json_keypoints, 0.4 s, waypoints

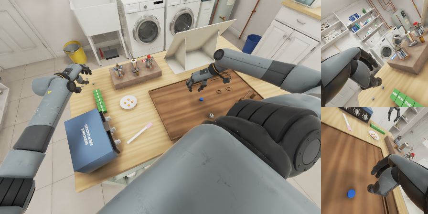R 353 -518 70, 1 1 -100, 74 67 1, 30, tips 17 24 124, 26 70 125, 6 70 125, -13 40 66. L 744 -79 148, 33 -33 -89, -62 63 -47, 32, tips 17 -23 124, 26 -71 125, 6 -71 124, -15 -71 121. Base. Head -40 57. Camera 104 -46 634, 42 -36 -83, -65 -76 0
{"right": {"points": [351.7, -519.2, 190.1, 334.6, -535.3, 69.8, 371.6, -501.6, 70.4], "thumb": [16.6, 23.6, 123.6], "index": [25.6, 70.0, 125.2], "middle": [5.6, 70.2, 124.9], "ring": [-13.1, 40.2, 66.4]}, "left": {"points": [704.8, -39.8, 254.0, 728.2, -63.1, 135.8, 760.1, -95.8, 159.8], "thumb": [17.1, -22.7, 123.8], "index": [25.7, -70.8, 124.7], "middle": [5.6, -70.7, 124.4], "ring": [-14.7, -71.1, 121.1]}, "base": [0.0, 0.0, 0.000], "head": [-0.703, 0.987]}

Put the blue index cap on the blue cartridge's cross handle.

{"right": {"points": [298.9, -529.4, 171.8, 282.8, -547.5, 51.7, 316.0, -510.0, 52.0], "thumb": [16.7, 23.5, 123.6], "index": [25.4, 69.3, 125.2], "ring": [-13.1, 40.2, 66.5]}, "left": {"points": [705.2, -39.6, 254.1, 728.7, -62.8, 135.9, 760.6, -95.5, 159.9], "thumb": [17.2, -22.4, 123.9], "index": [25.5, -70.9, 124.7], "middle": [5.6, -70.1, 124.6], "ring": [-15.1, -71.0, 121.2]}}
